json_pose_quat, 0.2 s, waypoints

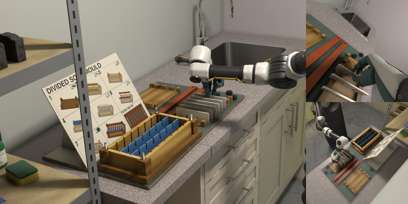R 308 -729 69, -2 -4 -100, -56 -83 4, 6, tips 15 36 125, 24 56 126, 7 57 125, -10 40 66, -21 39 59. Base. Camera 595 1069 815, -3 -92 -39, -100 6 -6
{"arm": {"position": [0.308, -0.729, 0.069], "rotation": [0.020, 0.956, -0.293, -0.005], "gripper": 0.006, "thumb": [0.015, 0.036, 0.125], "index": [0.024, 0.056, 0.126], "middle": [0.007, 0.057, 0.125], "ring": [-0.010, 0.040, 0.066], "little": [-0.021, 0.039, 0.059]}, "base": [0.000, 0.000, 0.000]}

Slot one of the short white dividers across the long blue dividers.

{"arm": {"position": [0.307, -0.728, 0.063], "rotation": [0.021, 0.956, -0.293, -0.004], "gripper": 0.000, "thumb": [0.015, 0.041, 0.125], "index": [0.024, 0.050, 0.125], "middle": [0.007, 0.052, 0.125]}}
